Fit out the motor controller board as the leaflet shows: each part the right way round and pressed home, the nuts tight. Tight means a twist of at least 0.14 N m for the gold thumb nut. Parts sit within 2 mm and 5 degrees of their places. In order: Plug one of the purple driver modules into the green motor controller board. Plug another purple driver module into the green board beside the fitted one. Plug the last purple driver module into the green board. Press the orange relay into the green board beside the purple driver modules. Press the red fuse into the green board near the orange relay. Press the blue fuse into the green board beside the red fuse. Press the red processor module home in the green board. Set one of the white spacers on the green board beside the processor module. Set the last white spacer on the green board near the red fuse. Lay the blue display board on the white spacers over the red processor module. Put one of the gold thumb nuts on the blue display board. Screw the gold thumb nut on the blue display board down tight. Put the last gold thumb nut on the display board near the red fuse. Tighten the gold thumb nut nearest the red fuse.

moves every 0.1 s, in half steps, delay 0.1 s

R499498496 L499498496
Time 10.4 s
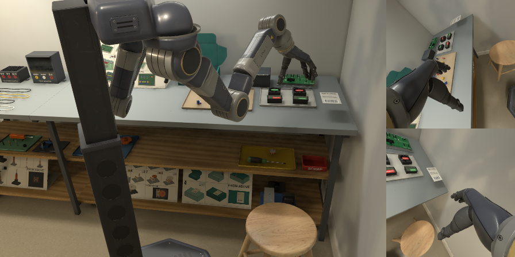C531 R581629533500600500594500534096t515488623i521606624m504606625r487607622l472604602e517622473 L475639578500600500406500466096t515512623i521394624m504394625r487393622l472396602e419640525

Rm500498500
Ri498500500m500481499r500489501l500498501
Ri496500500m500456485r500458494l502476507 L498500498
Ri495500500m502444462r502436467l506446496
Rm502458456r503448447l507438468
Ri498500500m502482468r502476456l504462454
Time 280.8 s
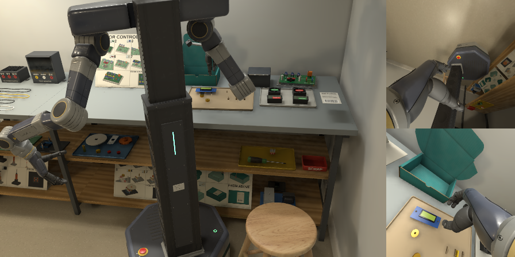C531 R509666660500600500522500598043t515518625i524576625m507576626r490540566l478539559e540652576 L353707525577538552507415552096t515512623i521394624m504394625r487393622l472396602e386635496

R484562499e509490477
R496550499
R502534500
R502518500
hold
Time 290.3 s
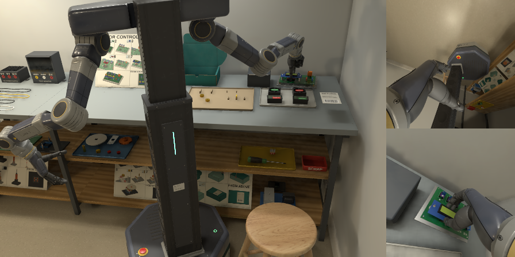C531 R618679673501600500536499593027t514525625i524566625m506567625r490543556l478542551e563631587 L353707525577538552507415552096t515512623i521394624m504394625r487393622l472396602e386635496

hold
R500502500
R500498500
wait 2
R498498498
hold
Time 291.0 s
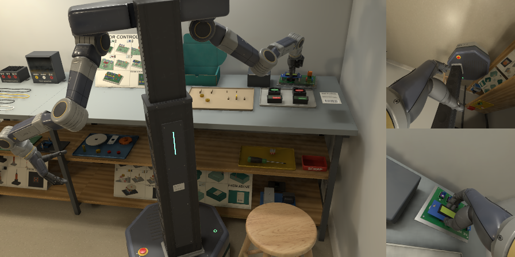C531 R618679673501600500536500593027t514525625i524566625m506567625r490543556l478542551e563631587 L353707525577538552507415552096t515512623i521394624m504394625r487393622l472396602e386635496

Rt502511497i499497499m500495498r500499502l500499501
Rt501503499i500502500m500501499r500499503l501499503
Rt501497500i500506501m500504500r500497508l501497506
Rt501496500i500506500m500505500r500499505l501498507
Rt501495500
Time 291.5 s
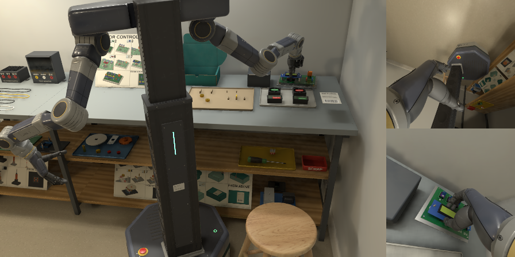C531 R618679673501600500536500593028t514525624i524568625m506569625r490542559l479540554e563631587 L353707525577538552507415552096t515512623i521394624m504394625r487393622l472396602e386635496

Rt500497500r500500502
Rt500499500r500500502l500500502
Rl500500501
Rr500500502
R500498500
R500494500r500499501
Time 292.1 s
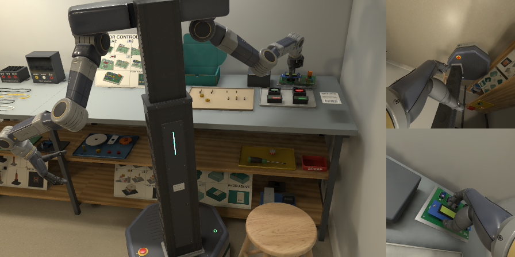C531 R618679673501600500536500593037t515521624i523573625m507573625r490541565l479539560e563631587 L353707525577538552507415552096t515512623i521394624m504394625r487393622l472396602e386635496

R500490500
R498486500
R498480500
R500476498
R500472498
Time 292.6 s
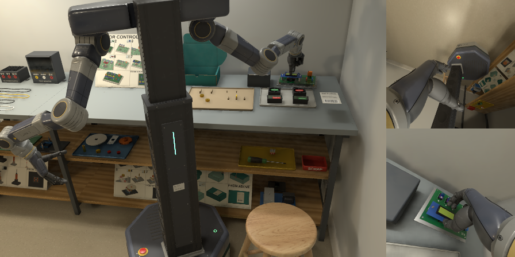C531 R618675673501600500536500593037t515521624i523573625m507573625r490540566l479539560e564630587 L353707525577538552507415552096t515512623i521394624m504394625r487393622l472396602e386635496

R500464500
R498458500
R498464498e504492501
R500478498
R498490500
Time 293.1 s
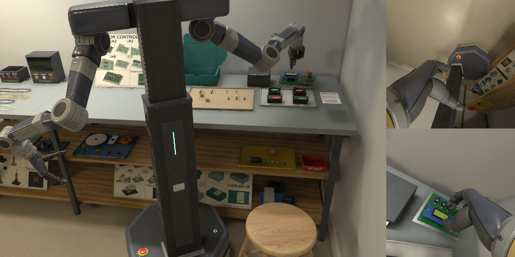C531 R618666673501600500536499593037t515521624i523573625m507573625r490540566l479539560e565627586 L353707525577538552507415552096t515512623i521394624m504394625r487393622l472396602e386635496

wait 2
R500500500
hold
Rt500497501i500505502m499496498
Rt500487502i498516503m498483487
Rt500475501i495525501m499472467
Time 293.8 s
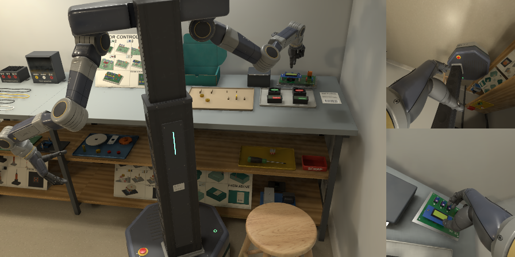C531 R618666673501600500536500593039t515519625i523576626m506570624r490540566l479539560e566627587 L353707525577538552507415552096t515512623i521394624m504394625r487393622l472396602e386635496

Rt500472498i493526497m500477458
Rt501479497i494517496m501489465
Rt500490497i496508497m501498481
Rm501500492
hold
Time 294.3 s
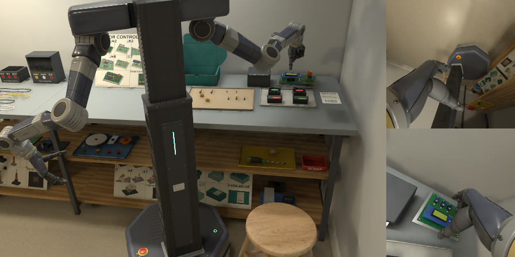C531 R618666673501600500536500593071t515489623i516605624m506544576r490540566l479539560e566627587 L353707525577538552507415552096t515512623i521394624m504394625r487393622l472396602e386635496

Rt500499500
hold
R498498498t500511502i500489502
R489498494500496500500t500514502i500482502
R475498489500490500500t500512501
R453494483500480500500t500510500i500489500
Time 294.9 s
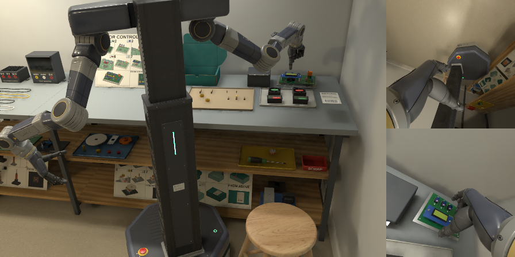C531 R617666673501600500535500594058t515496625i515595626m506544574r490540566l479539560e565627586 L353707525577538552507415552096t515512623i521394624m504394625r487393622l472396602e386635496

R434492478500472500500t500509500i500489500
R415490467500462500500t500511500i500489500
R400490462500456502500t500511500i500489500
R393488462498454502500t500509500i500495500e474528463
R393488462498452502500t500498500
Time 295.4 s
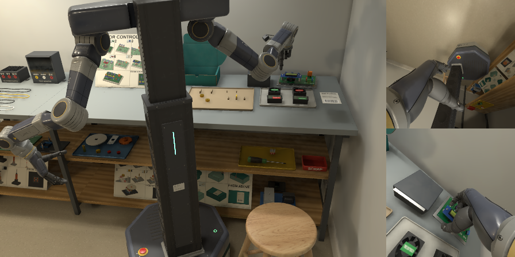C531 R598664666501600501506499600034t515512625i515577626m506544574r490540566l479539560e561633575 L353707525577538552507415552096t515512623i521394624m504394625r487393622l472396602e386635496

R393490460498452502500t500503499i500493499m500500499r500500499l500500499
R393492460498452500500i500499500m500499500r500500501l501500500
R391492460498452502500t500505500m500500501
R391492460498450502500t500502500i500501500m500500501r500500501e476518483
R393494460498450502500t500506500i500494499m500500499r500500499l500500499
